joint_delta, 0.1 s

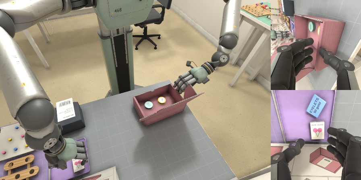R joints 103 49 -128 72 -67 16 25, 584 -460 76, -1 -1 -100, 3 100 -1, 50, tips 0 -34 145, 23 33 146, 0 33 147, -23 32 147. L joints 77 57 -106 102 -25 31 49, 491 98 85, -4 -85 -53, 1 53 -85, 11, tips 0 16 145, 23 -14 147, 0 -13 147, -23 -13 147. Torso joints 733. Base. Camera 846 -313 686, -58 27 -77, 45 89 -2

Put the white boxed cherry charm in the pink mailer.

R466500529485501484491501t500500500i500500500m500500500r500500500 L500499500499500500500499t500500500i500500500m500500500r500500500 B500500500
